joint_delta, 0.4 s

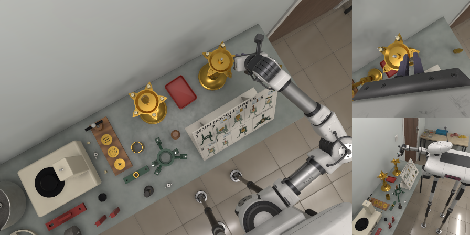R joints 84 101 -76 104 -95 76 42, 760 -273 1105, 49 -14 -86, -32 -95 -4, 13. Torso joints 666. Base. Camera 590 114 2056, 9 -5 -99, -50 -87 0

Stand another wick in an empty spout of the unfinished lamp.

R504492492499492493495496 B500500500
